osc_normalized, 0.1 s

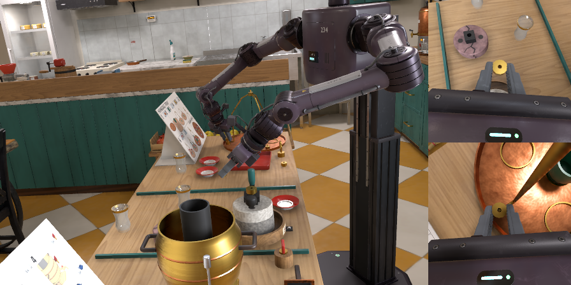R 267 -613 37, -42 -28 -86, -55 83 0, 22. L 593 154 192, 49 -51 -71, -71 -70 0, 22. Base. Camera 1009 1233 651, -33 -90 -30, -92 37 -10

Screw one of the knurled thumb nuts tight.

[0.004, -0.005, -0.002, 0.000, 0.010, -0.146, 0.32, 0.001, -0.004, 0.000, 0.000, 0.000, 0.000, 0.76, 0.000, 0.000, 0.000]
